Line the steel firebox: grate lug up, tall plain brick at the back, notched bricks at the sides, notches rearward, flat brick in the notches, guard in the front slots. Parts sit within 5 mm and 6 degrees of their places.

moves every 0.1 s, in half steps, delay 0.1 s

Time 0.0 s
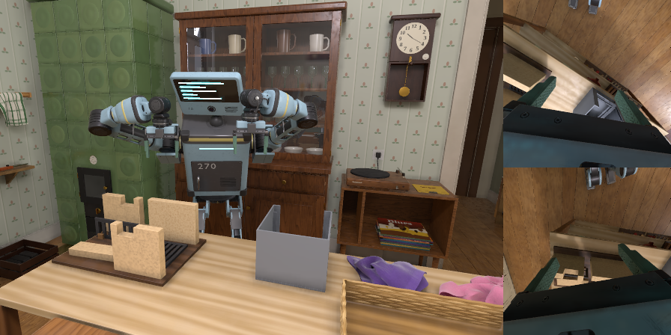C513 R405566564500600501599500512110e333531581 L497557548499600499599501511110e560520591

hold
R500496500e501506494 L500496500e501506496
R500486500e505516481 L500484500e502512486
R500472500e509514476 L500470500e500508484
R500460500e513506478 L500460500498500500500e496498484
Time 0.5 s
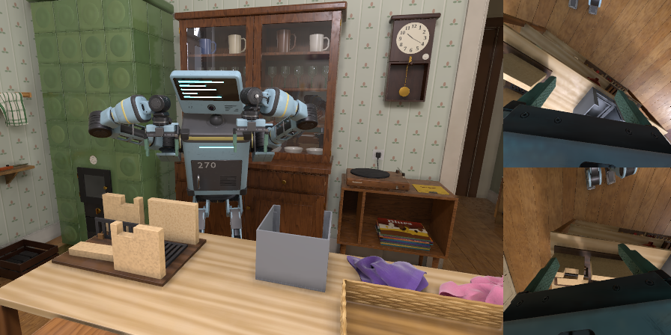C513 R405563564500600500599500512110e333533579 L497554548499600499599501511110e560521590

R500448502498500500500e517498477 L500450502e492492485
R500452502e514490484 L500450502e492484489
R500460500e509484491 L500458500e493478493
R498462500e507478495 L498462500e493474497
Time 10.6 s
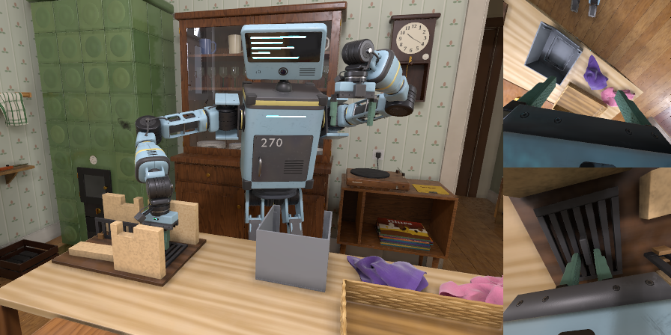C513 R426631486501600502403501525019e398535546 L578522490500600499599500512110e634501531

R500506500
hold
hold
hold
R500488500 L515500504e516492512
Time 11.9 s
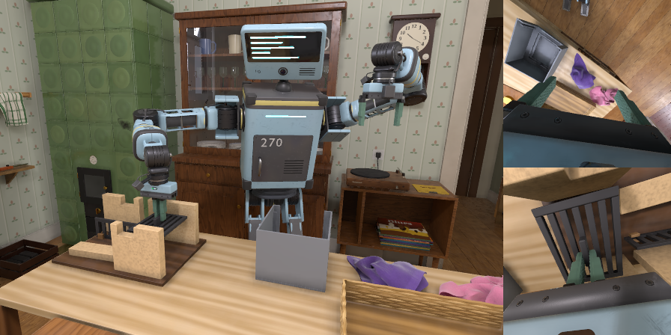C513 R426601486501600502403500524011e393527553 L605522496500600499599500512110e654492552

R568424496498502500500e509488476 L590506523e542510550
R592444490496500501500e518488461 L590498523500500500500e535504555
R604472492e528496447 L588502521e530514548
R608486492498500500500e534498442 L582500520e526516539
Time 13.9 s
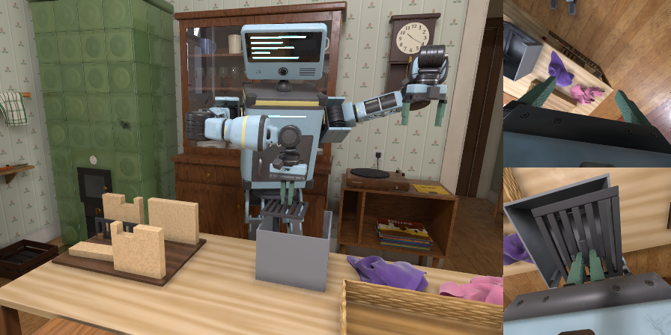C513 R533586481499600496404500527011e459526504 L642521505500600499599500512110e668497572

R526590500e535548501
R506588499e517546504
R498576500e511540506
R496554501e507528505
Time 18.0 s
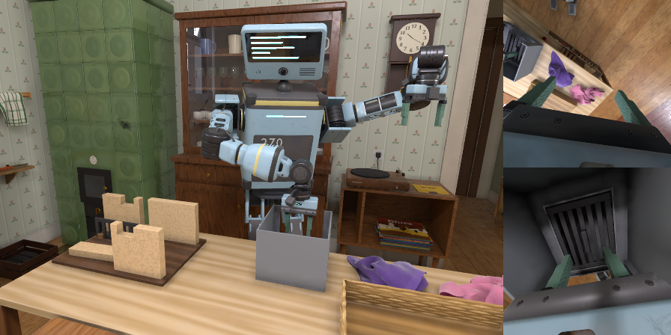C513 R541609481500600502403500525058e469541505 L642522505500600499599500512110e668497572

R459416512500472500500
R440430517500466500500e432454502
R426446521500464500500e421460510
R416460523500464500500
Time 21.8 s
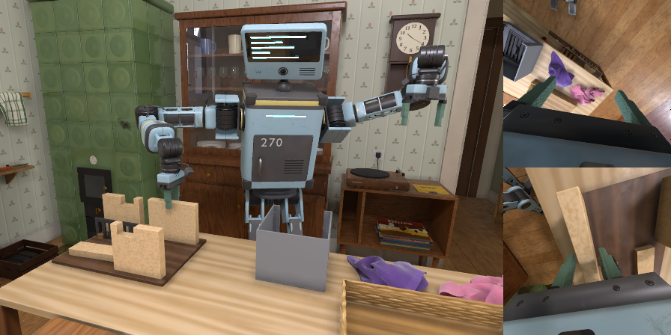C513 R429601512501600501473501404037e387525574 L642522505500600499599500512110e668497572

R500502500
hold
hold
R500484500
R502460500
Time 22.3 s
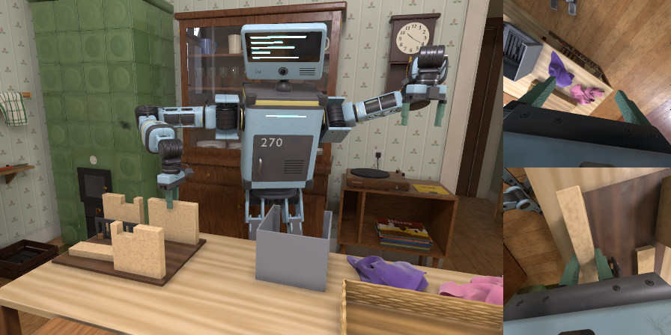C513 R429602512501600500473501404028e387525574 L642522505500600499599500512110e668497572

R507424495
R515388492498500498500
R526380486
R537386478496500499500
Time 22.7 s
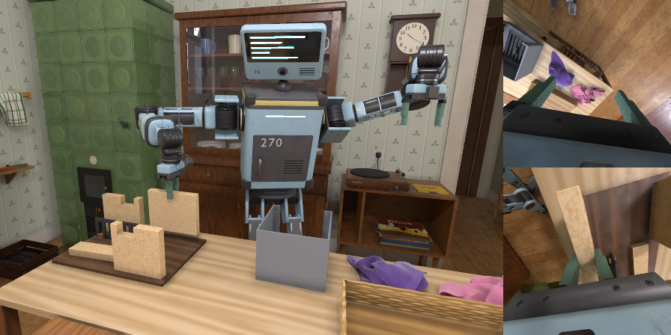C513 R430589512501600502473502404028e387524575 L641521505500600499599500512110e668497572

R552400470
R563410464497500496500
R575422458e524480418
R582434455e531472412
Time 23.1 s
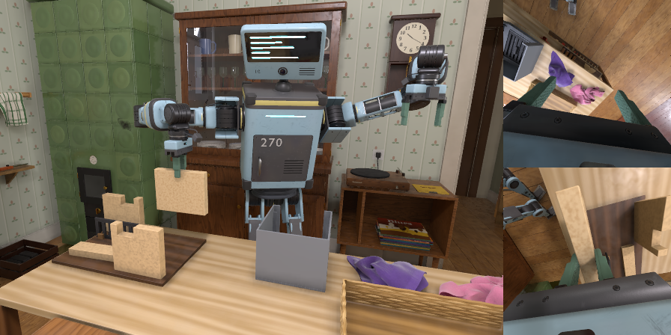C513 R440569506502600501473502404028e389522564 L641522505500600499599500512110e668497572

R588446452496498499500e539472411
R592460452e545478412
R592466450e554480413
R594472449500500498500e562480416
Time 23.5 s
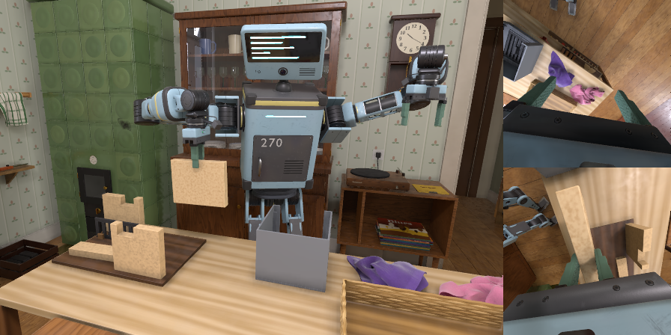C513 R459559496503600500473501404028e398517544 L642522505500600499599500512110e668497572

R595480449e567482421
R595484449e572484426
R594490449498498498500e573488434
R594488449e578488440
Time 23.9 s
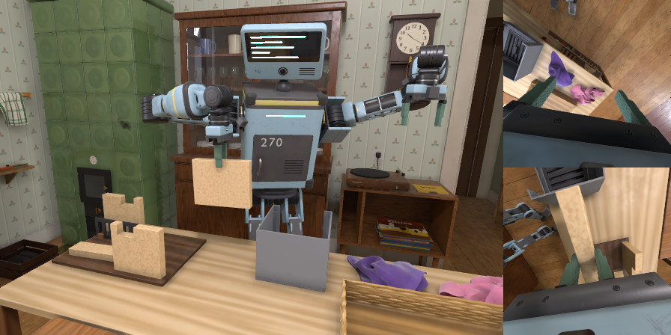C513 R480556485504600500473501404028e413514526 L642522505500600499599500512110e668497572

R594490451500500498500e583490445
R594490451500500498500e588490450
R594490449e590490456
R592490450e595494461
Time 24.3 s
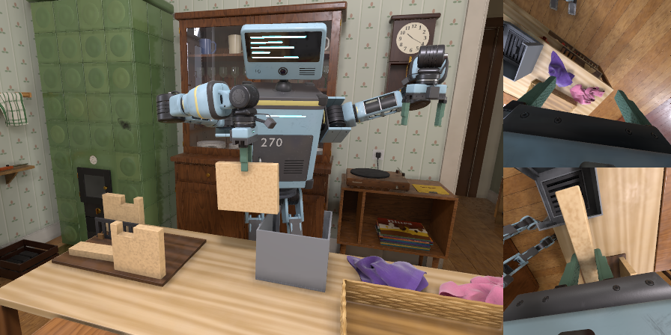C513 R501556473505600500474501404028e432512513 L642521505500600499599500512110e668497572

R594488449e598494469
R592486450497500496500e600492477
R582492455e595496484
R569492463e586496491
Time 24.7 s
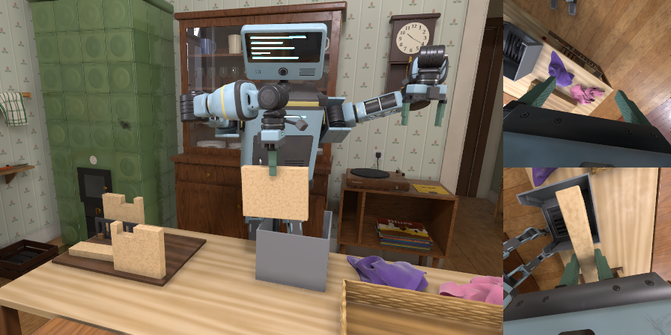C513 R521556462505600500474501404028e454511505 L642522505500600499599500512110e668497572

R547500475e560500497
R524502484e534502499
R505500493e512502500
Re502498500
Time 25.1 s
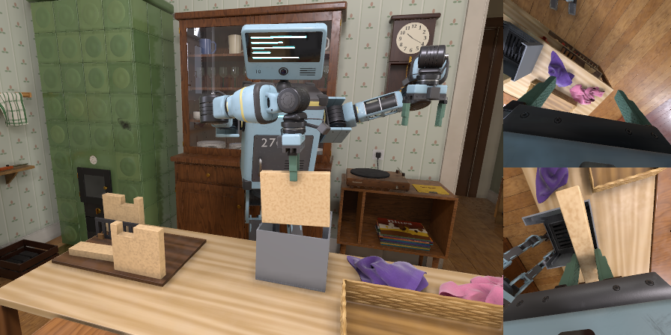C513 R533558456506600499474501404028e469512504 L642522505500600499599500512110e668497572

hold
hold
R500488502
hold
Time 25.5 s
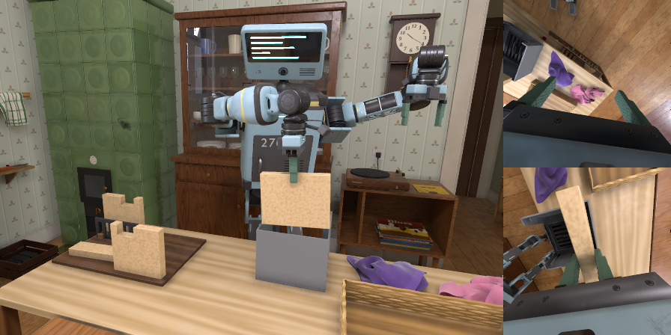C513 R533558456506600499474501404028e469513504 L642522505500600499599500512110e668497572

hold
hold
hold
R499488504
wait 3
R498504502
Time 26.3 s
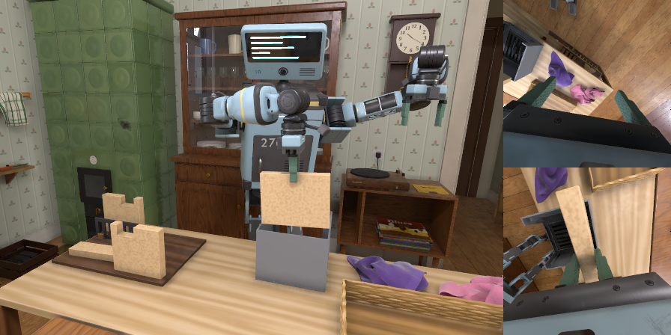C513 R533558456506600499474501404028e468513504 L642522505500600499599500512110e668497572

R497520505
R495522505
R494512503
R498512500500500502500
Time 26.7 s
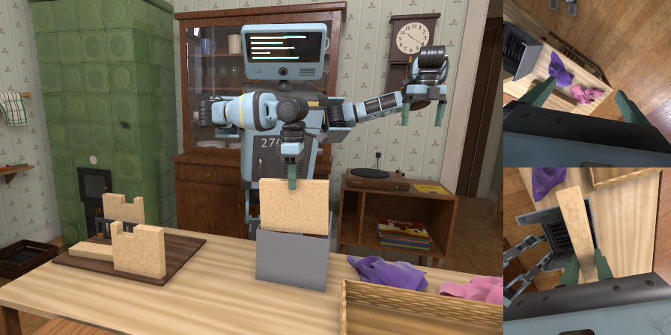C513 R532564456506600499474501404028e467515504 L642522505500600499599500512110e668497572

R506524501501500506500
R512542496501500506500
R509558493501500506500
R503568491501500506500
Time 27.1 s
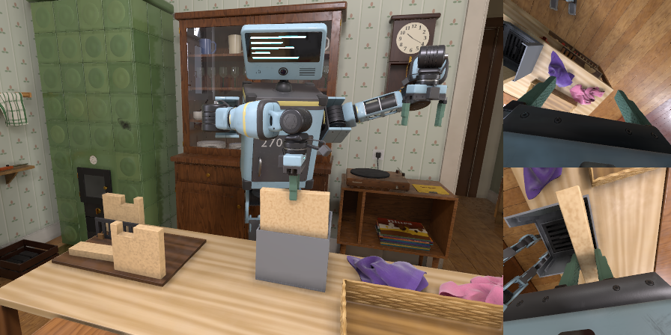C513 R533573455502600500473500404028e470519503 L642522505500600499599500512110e668497572

R501564494498500502500
R497552496498500500500
R498542500
R500528502
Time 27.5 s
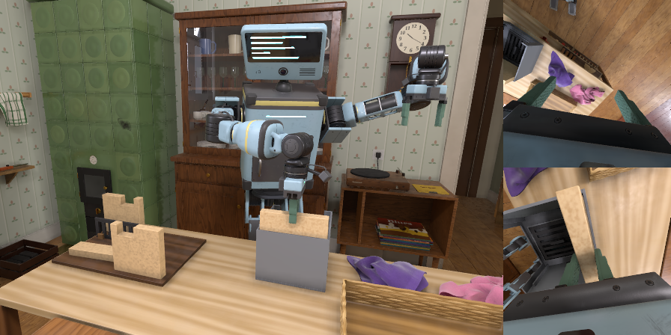C513 R533589454500600499473499404028e473527503 L642522505500600499599500512110e668497572

R500518502502500500500
R500510502
R500504502502500500500
R500496502
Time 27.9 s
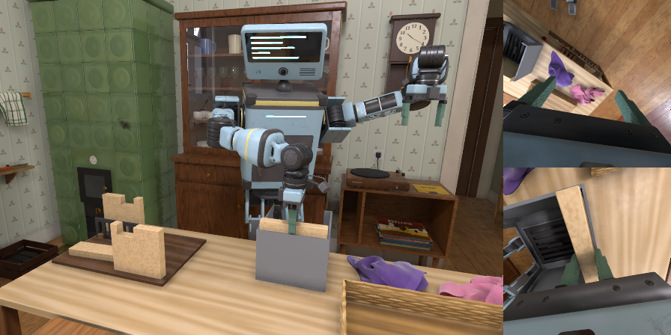C513 R533595454501600500473501404028e474531504 L642522505500600499599500512110e668497572

hold
hold
R500500502500500500518
hold
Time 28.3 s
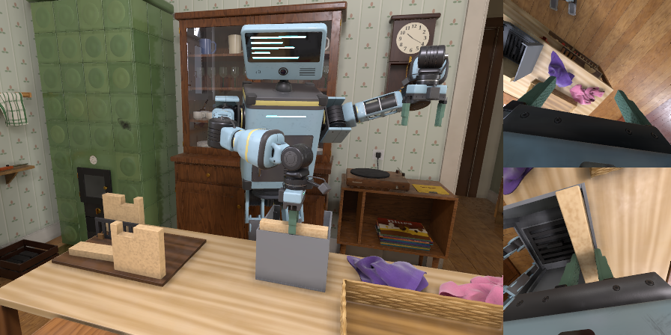C513 R533596454500600501473501404028e475531504 L642522505500600499599500512110e668497572

hold
hold
R498492500
R498472500
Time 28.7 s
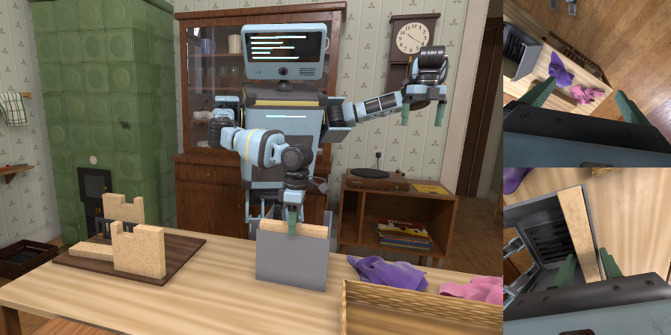C513 R533596454500600501473501404046e475531504 L642522505500600499599500512110e668497572

R488450500500500500512
R468436501
R439444501e435462500
R411466501
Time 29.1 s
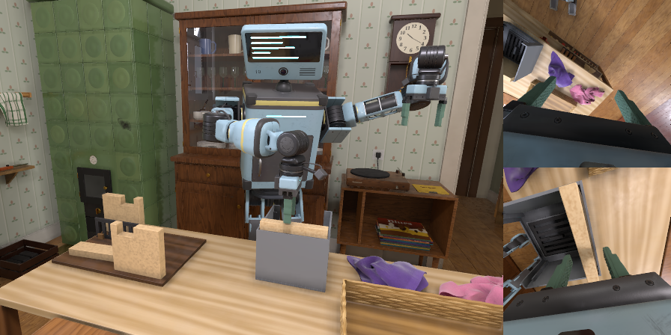C513 R528585454500600501474501404058e470526503 L642522505500600499599501512110e668497572

R395486502
R391496502
R391498502
R391498502
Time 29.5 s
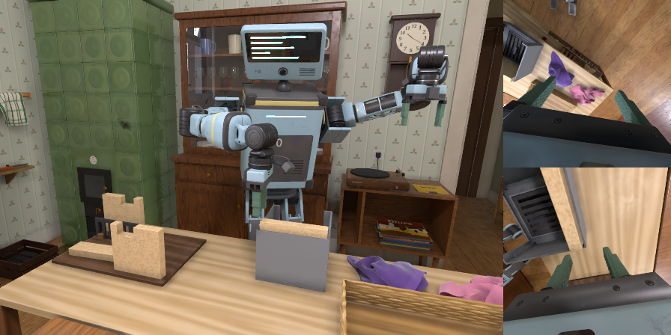C513 R506582454500600501473501404058e450523505 L642522505500600499599500512110e668497572

R391498502500500500500
R391498502
R391500502
R391500502
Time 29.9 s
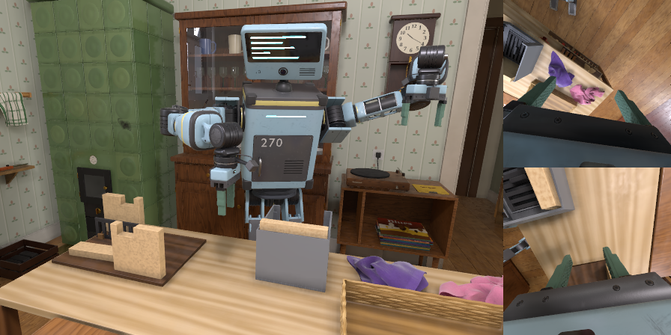C513 R481582455501600500474501404058e432523512 L642522505500600499599500512110e668497572

R391500502
R391500502e447494538
R391500502
R391498502
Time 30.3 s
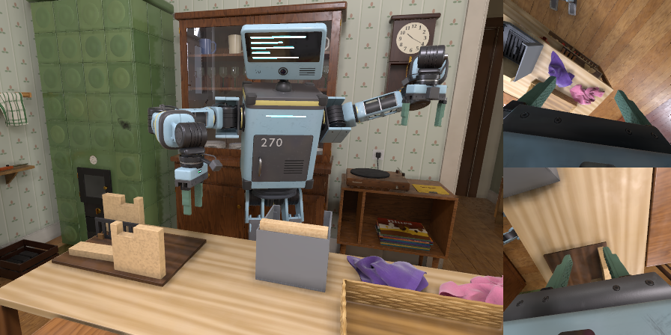C513 R458582455501600500474501404058e419523520 L642522505500600499599501512110e668497572

R391500502
R393498502
R397500503500500500500
R410502504
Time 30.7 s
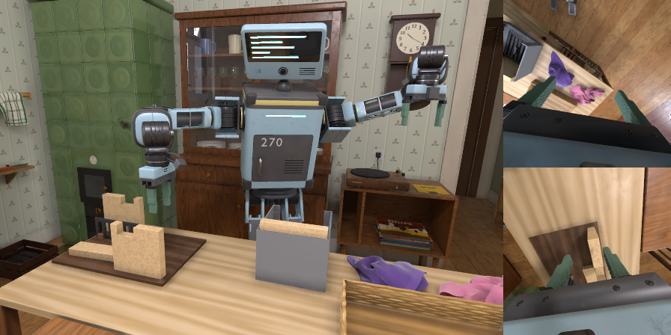C513 R434582455501600500474501404058e410523528 L642522505500600499599500512110e668497572

R430506503
R456514501
R478514499
R492506499
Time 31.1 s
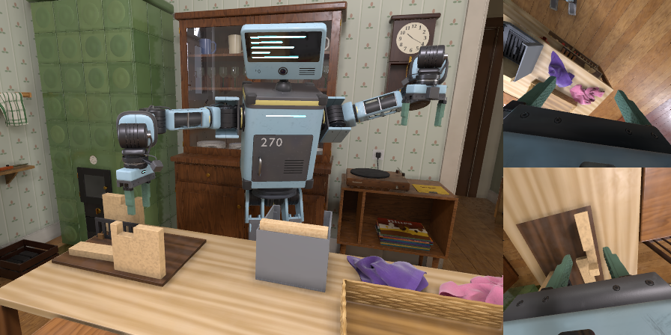C513 R420584455501600500474501403058e407524532 L642522505500600499599500512110e668497572

hold
hold
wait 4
R502500498
hold
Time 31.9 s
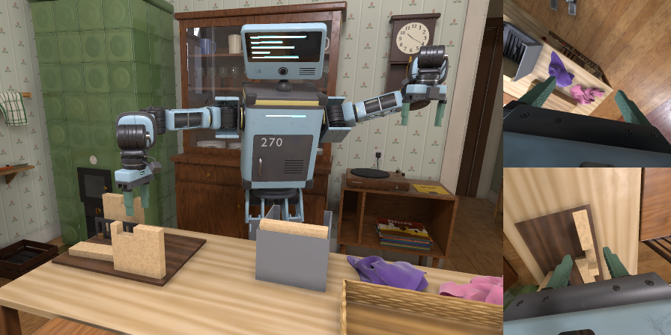C513 R420584455501600500474501404058e407524532 L642522505500600499599500512110e668497572

hold
hold
R500518500
R500538500
R500556500
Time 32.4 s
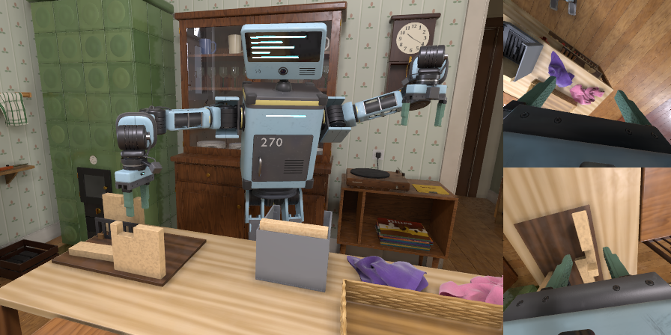C513 R420586455501600500474500404058e407525531 L642522505500600499599500512110e668497572

R500562500
R500556500
R500540500500502500460
R502524500500502500460
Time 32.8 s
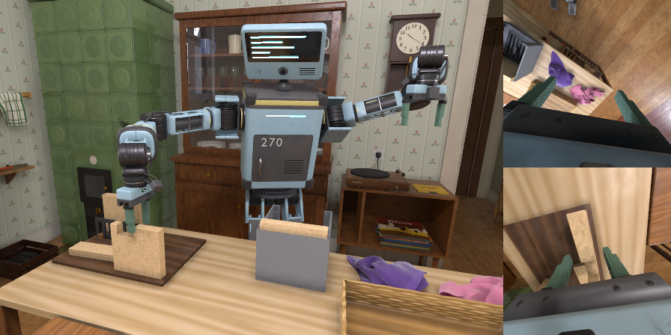C513 R420598455501600500474501404058e408530530 L642522505500600499599500512110e668497572

R502514500500500500460e502498498
R500506500500500500460
hold
hold
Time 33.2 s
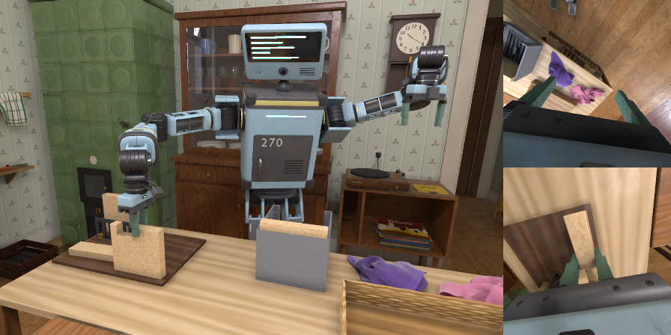C513 R420602455501600501473501404028e409530530 L642522505500600499599500512110e668497572

hold
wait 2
R500482500
R500458500500498500500
R506420497498492500500
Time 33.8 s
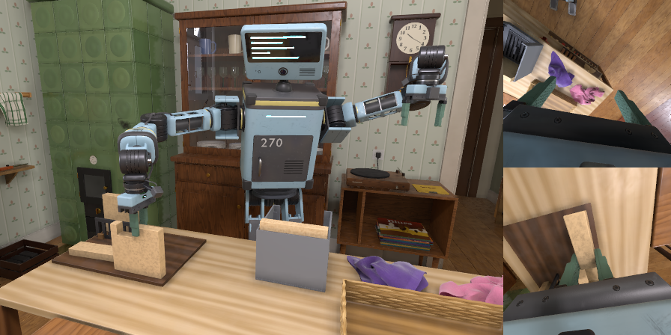C513 R420601456501600501473502404028e408530530 L642522505500600499599500512110e668497572

R514388500498484500500
R527380504498478500500
R539386504498472500500
R554400506500470500500
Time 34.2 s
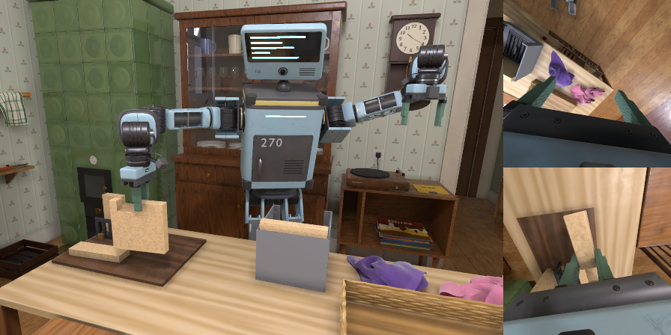C513 R424580456501600500486501401028e407523531 L642521505500600499599500512110e668497572

R566408508500468498500
R581418512498468498500e511468492
R591426513498468500500e518470485
R597440514498470500500e525476478
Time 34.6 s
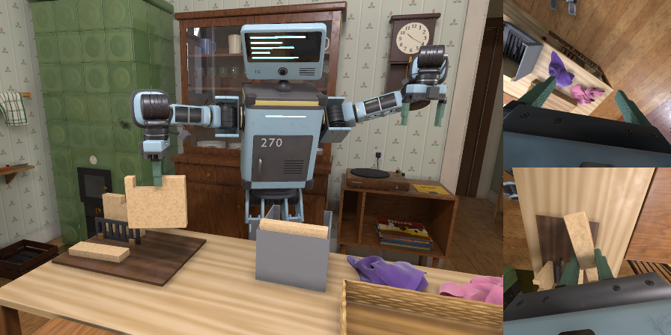C513 R439562458501600500511500401028e409517530 L642521505500600499599500512110e668497572

R601452515500470500500e529480475
R601458515500470500500e534480473
R603468515500468500500e538486470
R607472514498468500500e546480467
